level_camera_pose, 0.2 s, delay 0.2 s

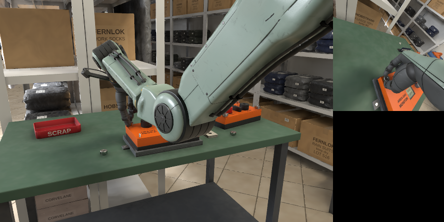R -128 290 878, 0 100 0, 44 0 90, 1, tips 16 41 148, 30 70 150, 8 52 85, -14 48 75. Base. Camera 367, 0 28 96, 100 0 0
R468573469500600500544500590001t500500500i500500500m500500500r500500500 B500500500

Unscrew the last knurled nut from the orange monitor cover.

R468573470500600500491500600000t506526490i496474488m500500493r500501495 B500500501
